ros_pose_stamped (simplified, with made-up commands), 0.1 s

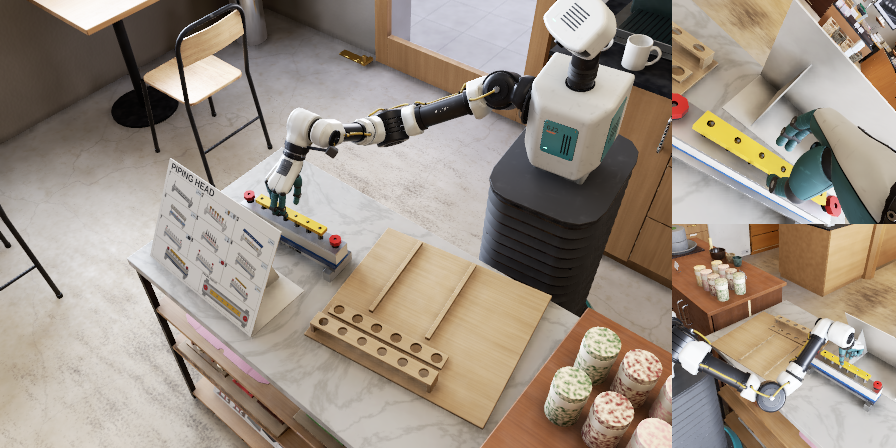R 540 -528 960, 1 -2 -100, 100 -1 1, 38, tips 15 20 124, 23 73 125, 7 74 126, -10 40 65, -22 40 58. Base. Camera 1404 339 2160, -53 -44 -73, -59 81 -6
pose: {position: {x: 0.5401, y: -0.5284, z: 0.9595}, orientation: {x: 0.709, y: 0.705, z: -0.001, w: 0.010}}
gripper: {position: 0.0383}
thumb: {thumb_x: 0.0151, thumb_y: 0.0202, thumb_z: 0.1244}
index: {index_x: 0.0234, index_y: 0.0731, index_z: 0.1253}
middle: {middle_x: 0.0066, middle_y: 0.0740, middle_z: 0.1257}
ring: {ring_x: -0.0100, ring_y: 0.0400, ring_z: 0.0647}
little: {little_x: -0.0218, little_y: 0.0396, little_z: 0.0581}
base: {forward: 0.0000, left: 0.0000, turn_left: 0.000}

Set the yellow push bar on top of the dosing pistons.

pose: {position: {x: 0.5291, y: -0.5168, z: 0.9962}, orientation: {x: 0.709, y: 0.705, z: -0.001, w: 0.011}}
thumb: {thumb_x: 0.0151, thumb_y: 0.0200, thumb_z: 0.1244}
index: {index_x: 0.0234, index_y: 0.0729, index_z: 0.1253}
middle: {middle_x: 0.0066, middle_y: 0.0747, middle_z: 0.1255}
ring: {ring_x: -0.0100, ring_y: 0.0399, ring_z: 0.0659}
little: {little_x: -0.0213, little_y: 0.0396, little_z: 0.0595}
base: {forward: 0.0001, left: 0.0001, turn_left: 0.000}
